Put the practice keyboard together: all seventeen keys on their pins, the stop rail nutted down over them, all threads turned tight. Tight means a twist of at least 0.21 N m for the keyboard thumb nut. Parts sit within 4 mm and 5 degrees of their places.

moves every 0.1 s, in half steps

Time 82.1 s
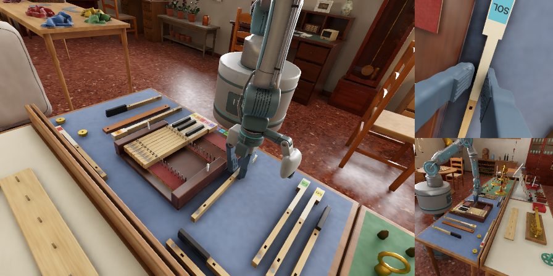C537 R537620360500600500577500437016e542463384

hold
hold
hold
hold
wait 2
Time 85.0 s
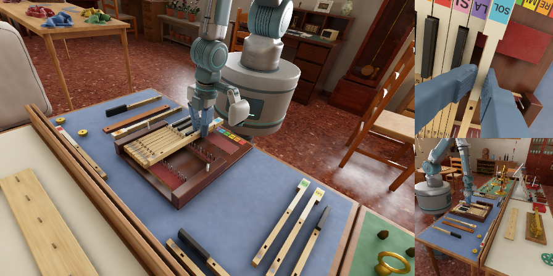C537 R507605390502600498575497433011e519448410

hold
hold
hold
R501502503500502500500
R501506503
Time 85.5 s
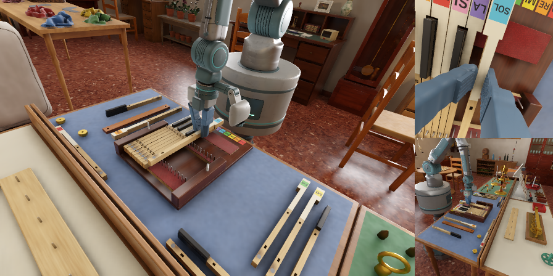C537 R507605390502600498574497433011e519448409

R501510503
R502512501
R502514501
R502516501499500502500
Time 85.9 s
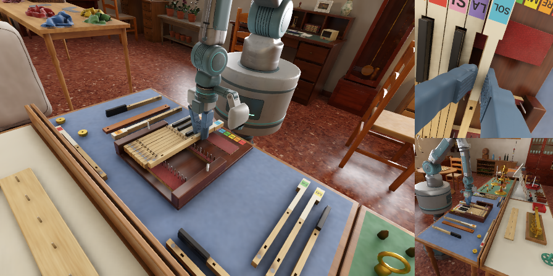C537 R507608390503600498574497433011e518450407

R502514501
R502512501
hold
R501502503
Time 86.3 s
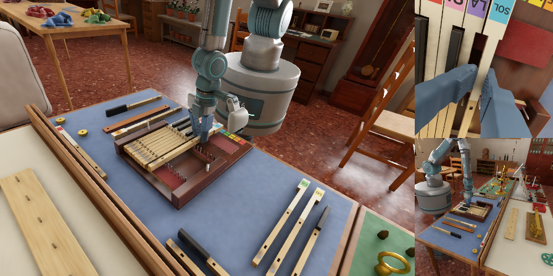C537 R507611390502600498574497433011e516452405

hold
hold
hold
R502498501500500500510
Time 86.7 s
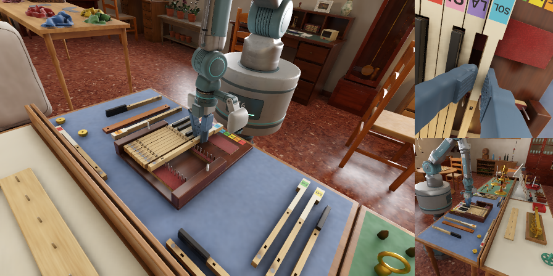C537 R507611390502600498574497433011e516452405

R502498501500500500508
hold
hold
hold
hold
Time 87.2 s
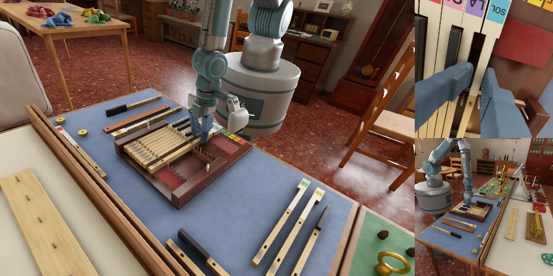C537 R508610389502600498574497433018e517452405

hold
hold
R501490503
R502478501
R504462502
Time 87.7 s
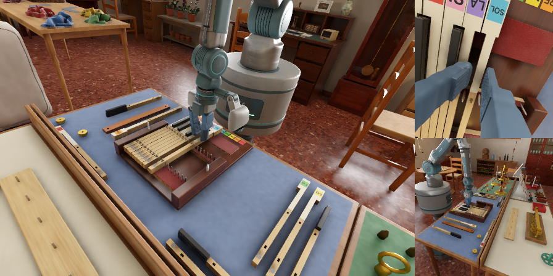C537 R507609389502600498574497433019e517451407

R506456501500500500497
R516464489
R528482477
R548496456
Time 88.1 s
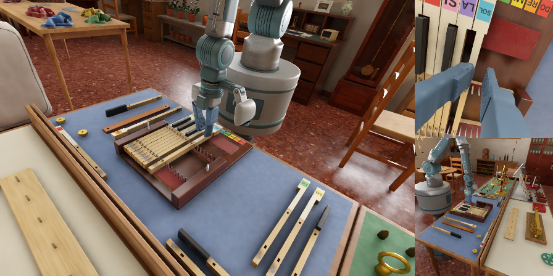C537 R511602386502600498574497433016e523446409

R566498440
R578498427
R582496423500500500500
R585498422
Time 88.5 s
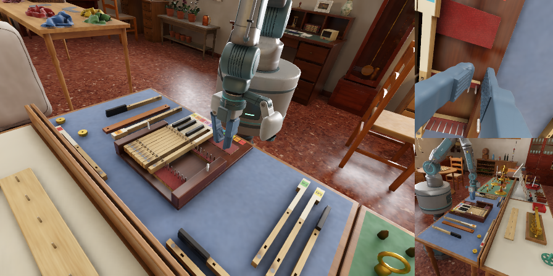C537 R526602372501600499574498433016e534447402

R587498422500500500500
R585498422
R585496422
R584498424
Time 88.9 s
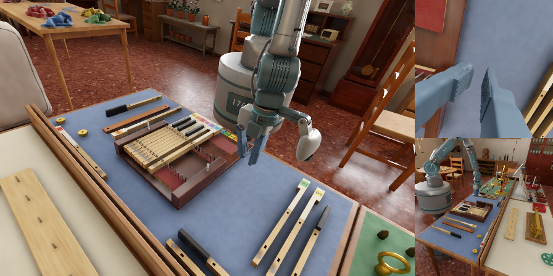C537 R543602356500600499574499433016e547450395

R584498424
R583498421500500500500
R583498421
R582498423
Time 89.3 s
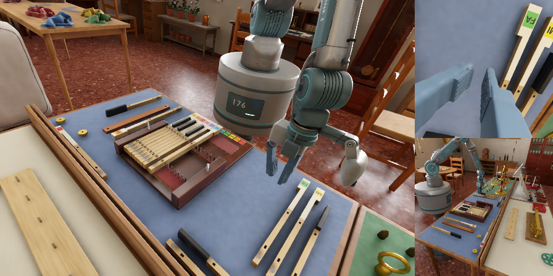C537 R560603340500600500574500433016e559455389

R582498425
R582502425
R582512425
R571528433
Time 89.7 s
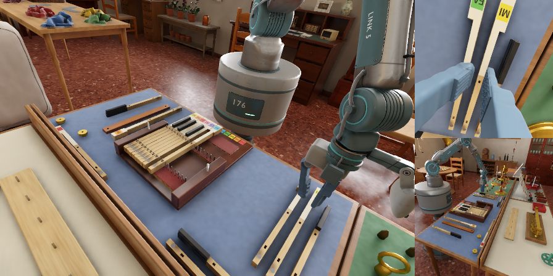C537 R575604327500600500574500433016e569462383

R559542445500500500500
R537538466
R519524482498500499500
R504506495
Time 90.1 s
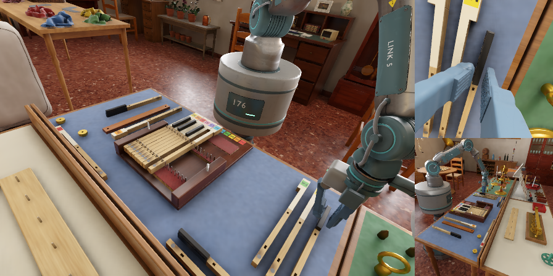C537 R584611318499600501574501432016e574472378

hold
R499498502
R499498502
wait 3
R497496503
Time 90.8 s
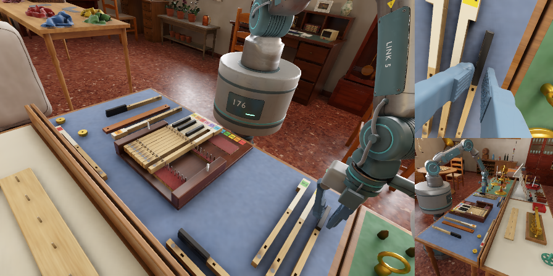C537 R584612318500600500574500433016e574472377

R496496505
hold
hold
hold
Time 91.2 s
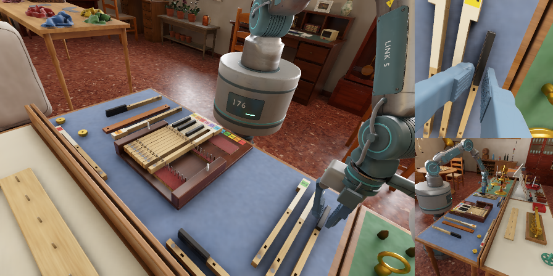C537 R583611319500600500574500433016e574472378

R502504501
R502514501
R499522502
R497522503
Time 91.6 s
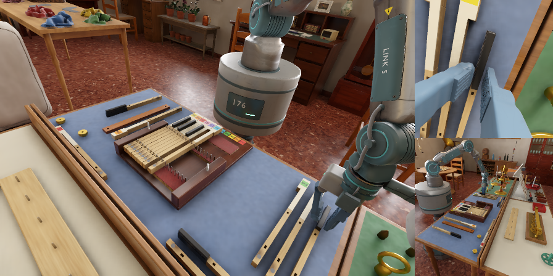C537 R584615319500600500574500433016e574474376

R496516505
R498510505
R498506504
hold
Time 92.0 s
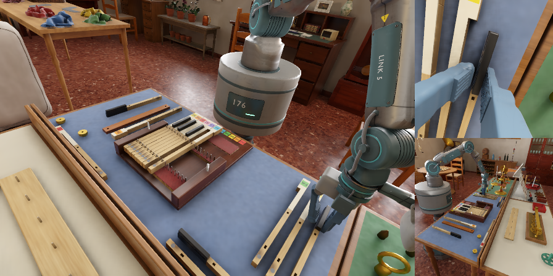C537 R583618319500600500574500433016e574476375

hold
hold
R498498504500500500484
hold
hold
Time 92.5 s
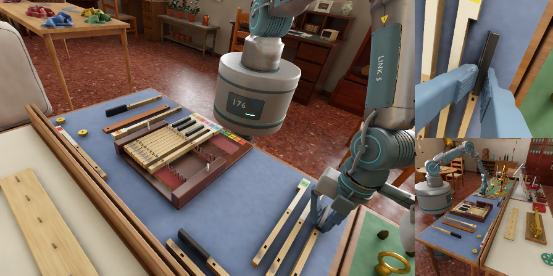C537 R583618319500600500574500433010e574476375

R499496502
hold
hold
R499488502
R496476505
